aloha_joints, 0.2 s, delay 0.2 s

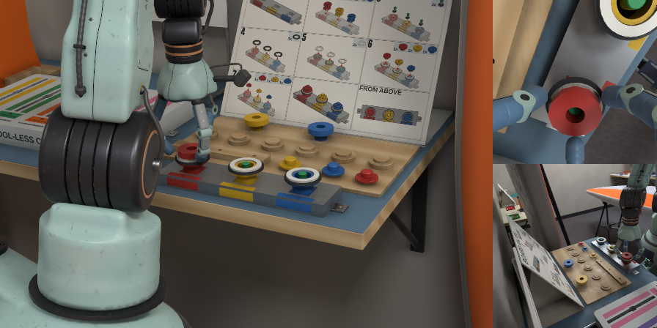R joints -35 5 127 -9 40 -150, 278 202 914, 0 0 -100, -98 -19 0, 55, tips 0 -35 146, 31 17 147, -31 18 146. Torso joints 212. Camera -546 -739 1431, 65 64 -41, 69 -72 -4
[-0.606, 0.096, 2.217, -0.156, 0.690, -2.613, 0.39, 0.000, -0.035, 0.146, 0.031, 0.017, 0.147, -0.031, 0.018, 0.146, 0.212]

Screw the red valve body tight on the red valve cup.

[-0.606, 0.097, 2.216, -0.156, 0.691, -2.895, 0.39, 0.000, -0.036, 0.146, 0.030, 0.017, 0.147, -0.031, 0.018, 0.146, 0.212]
